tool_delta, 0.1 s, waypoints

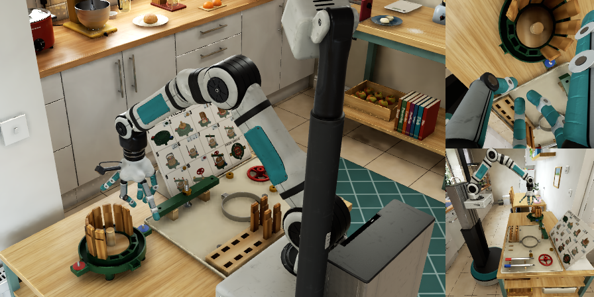R -246 1007 1371, -1 100 0, 64 0 77, 22, tips 0 -19 147, 110 -36 132, 11 15 147, -11 15 146, -113 -36 129. Base. Camera 1251, 0 52 85, 100 0 0

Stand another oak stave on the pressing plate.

R421644487499499578501t500499500i504499497m501501500r500500500l499500499 B500500500
